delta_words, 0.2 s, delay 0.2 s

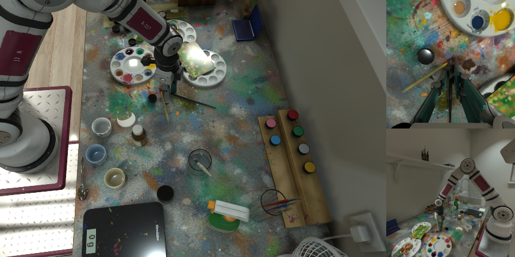R -40 806 534, 1 100 1, 33 -1 94, 16. Camera 824, 5 90 43, 100 -5 0

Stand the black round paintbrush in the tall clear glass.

R down 2 close 16
